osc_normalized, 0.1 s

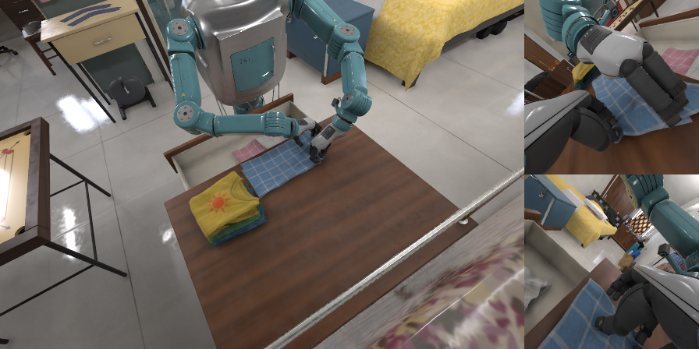R 543 -4 741, 0 20 -98, 0 98 20, 42, tips 15 18 124, 21 75 125, 4 76 125. L 632 -14 733, 0 -2 -100, 0 100 -2, 0, tips 16 -44 120, 20 -59 123, 4 -61 123. Base. Camera 1053 -409 1430, -55 21 -81, 51 85 -12

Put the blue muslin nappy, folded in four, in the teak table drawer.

[0.000, 0.000, 0.000, 0.000, 0.000, 0.000, 0.10, -0.003, -0.006, 0.003, 0.000, 0.000, 0.000, 0.000, 0.000, 0.000, 0.000, -0.007, 0.001, 0.000, 0.000, 0.000, 1.00, 0.000, 0.000, 0.000, 0.000, 0.000, 0.000, 0.000, 0.000, 0.000, 0.000, 0.000, 0.000]
